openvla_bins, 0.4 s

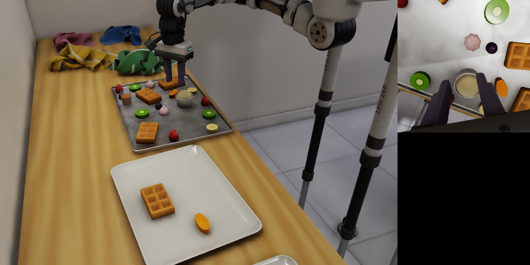R -73 -165 1103, 1 84 55, -85 -28 45, 35. Base. Camera 583, -2 -84 -55

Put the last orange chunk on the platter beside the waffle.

118 111 197 126 111 116 81 128 128 128
